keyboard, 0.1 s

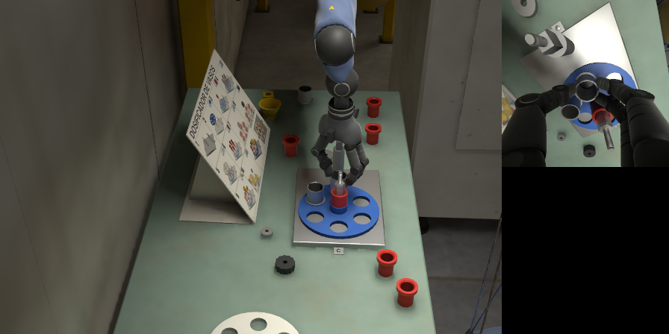R 185 1105 1438, 1 100 -1, 80 -1 -60, 31, tips 0 -26 176, 15 26 178, -15 27 178. Base. Camera 2009, -2 60 80, 100 3 0

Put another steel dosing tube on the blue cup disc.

> f2 x15
